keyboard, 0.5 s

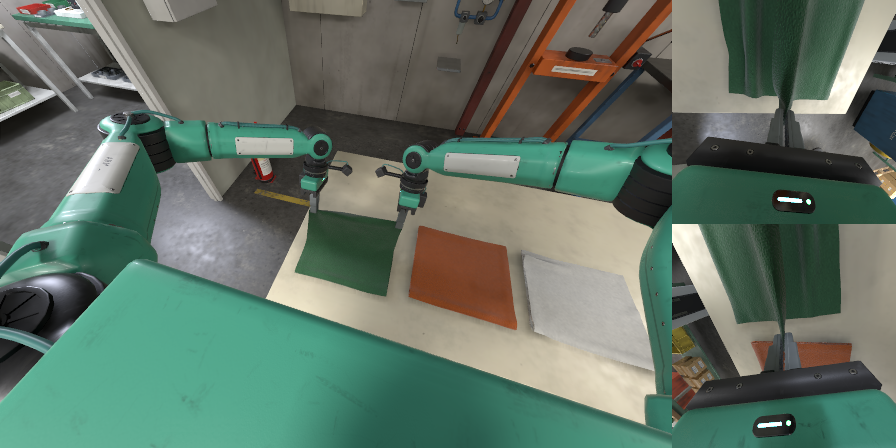R 192 553 393, -9 95 -28, 29 30 91, 4. L -70 560 459, -8 95 -29, -28 -30 -91, 4. Base. Head 17 54. Camera 1490, 0 82 58, 100 0 0

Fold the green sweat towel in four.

R> d11 f43 w35 x4 L> d9 f43 w33 x4
